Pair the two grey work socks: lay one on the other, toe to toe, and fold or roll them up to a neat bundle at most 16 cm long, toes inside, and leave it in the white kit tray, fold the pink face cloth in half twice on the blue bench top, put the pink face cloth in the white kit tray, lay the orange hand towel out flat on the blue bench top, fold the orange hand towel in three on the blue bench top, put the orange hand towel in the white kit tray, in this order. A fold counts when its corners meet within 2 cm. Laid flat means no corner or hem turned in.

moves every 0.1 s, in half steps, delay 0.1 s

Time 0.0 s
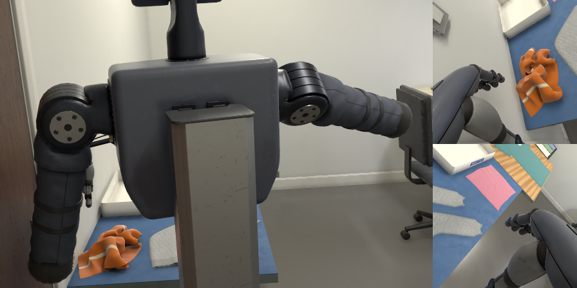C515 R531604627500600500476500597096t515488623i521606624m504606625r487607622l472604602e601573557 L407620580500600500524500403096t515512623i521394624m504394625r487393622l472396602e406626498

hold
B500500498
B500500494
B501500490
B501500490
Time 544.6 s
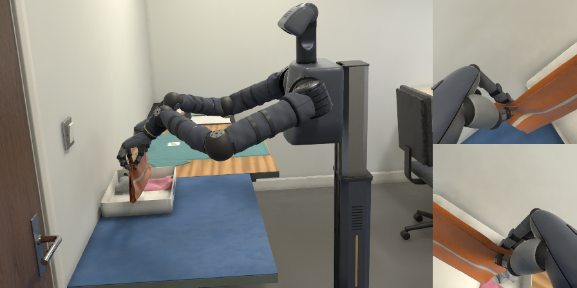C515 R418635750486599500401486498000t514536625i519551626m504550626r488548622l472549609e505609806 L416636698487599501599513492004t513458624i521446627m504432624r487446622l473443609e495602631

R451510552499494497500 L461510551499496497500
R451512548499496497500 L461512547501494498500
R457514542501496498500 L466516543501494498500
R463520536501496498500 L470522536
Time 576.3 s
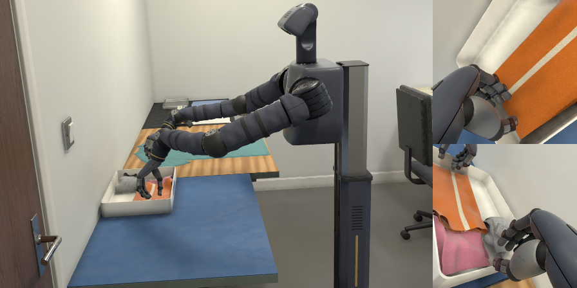C515 R426661798480594473444467425017t515531625i521563625m504563625r488564622l472566609e524613825 L431674715523596481597476493026t515474624i521433625m504433625r487433622l473430609e495611659

L501528503
L500524500
L499524497
hold
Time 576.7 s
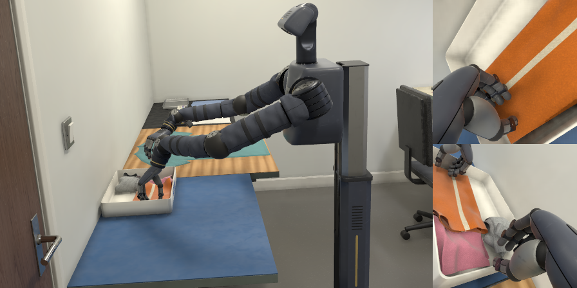C515 R426661798480594473444466425017t515531625i521563625m504563625r488564622l472566609e524613825 L431680715523595480597476494026t515474624i521433625m504433625r487433622l473430609e496613662

L500504500
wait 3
L500500500
L500502500
L502504501
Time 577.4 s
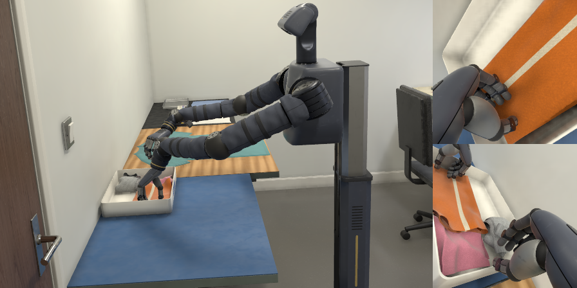C515 R426661798480594473444466425017t515531625i521563625m504563625r488564622l472566609e524613825 L431680715523595481597476494026t515474624i521433625m504433625r487433622l473430609e496613662

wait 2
L500504500
hold
L500502500501500498500i500498501
hold
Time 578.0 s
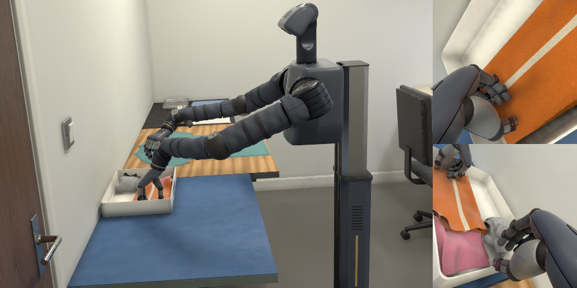C515 R426661798480594473444466425017t515531625i521563625m504563625r488564622l472566609e524613825 L431681715522596481597476494025t515474624i521434625m504433625r487433622l473430609e496613662

Li501498501
hold
L496504500500502500500
L488504500500504500500i501497500e495490509
L484502500500504500500i500496501e494484510
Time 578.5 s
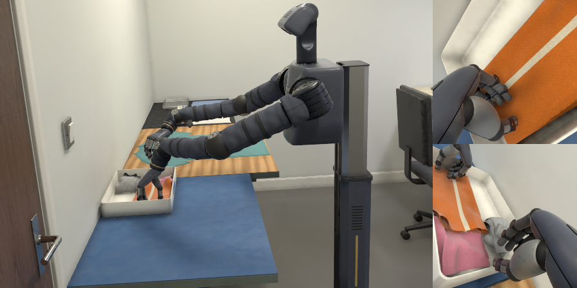C515 R426660798480594473444466425017t515531625i521563625m504563625r488564622l472566609e524613825 L430681715522596481597476492024t515474624i521436625m504433625r487433622l473430609e496612663

L482502499500504500500i500494501e496486514
L482500499500504500500
L485500498500504500500i500494501
L489502498
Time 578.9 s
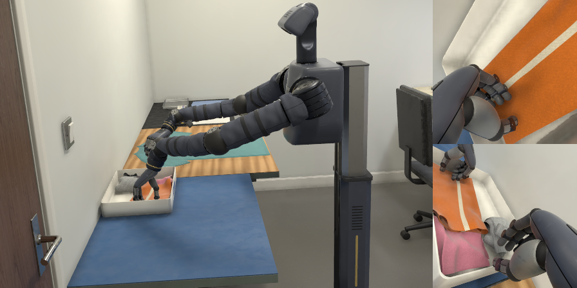C515 R426661798480594473444466425017t515531625i521563625m504563625r488564622l472566609e524613825 L427681715522596480596476489026t515474624i521433625m504433625r487433622l473430609e495610666

hold
hold
hold
R503500490504506498500t500498500i500502500m500502500r500502500l500502500 L501498498t500498500i500499500r500505500l500505500
R509498477509514496500 L503492499499500502500t501492498i500504499m500501499
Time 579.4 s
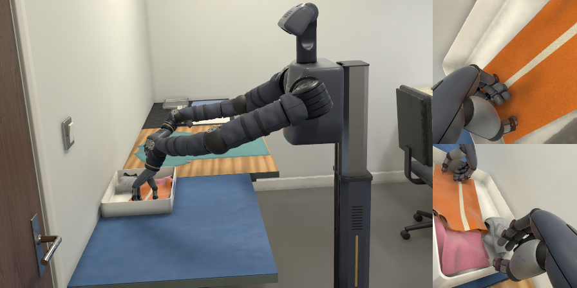C515 R426661798480594474443467425017t515531625i521563625m504563625r488564622l472566609e525613826 L426681715522596480596476489026t515474624i521432625m504433625r487433622l473430609e495610666

R515494467516520493500 L503484499500500504500t500497500i500502500m499500500
R518492457520526493500 L503480499501500505500t501491498i500505499m500502500l500502500
R519494451521528492500 L507482500500500507500t501487496i500507498m500504499
R519500448520526489500 L511486497499500509500t500501500i500500501m500499500
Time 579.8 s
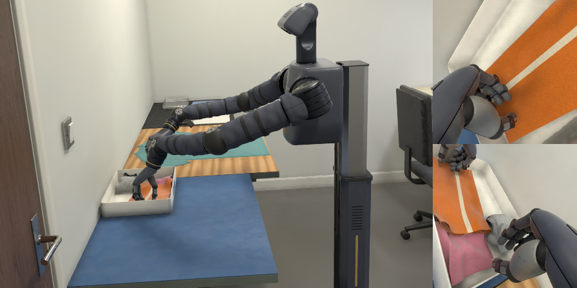C515 R430660791482598490430479432021t515529625i521565625m504565625r488566622l472568609e530607832 L427677715518596480597479489017t516467623i521436625m504434625r487438622l473435609e494609662

R516504449520526486500 L518492497499502513500t499508502i500497501m500500501r500496500l500497500
R518510450521526484500 L523498497500502516500
R518512450521526484500e467494481 L524498498501502519500r500497500l500497500
R515512451521526484500 L524498498499502518500
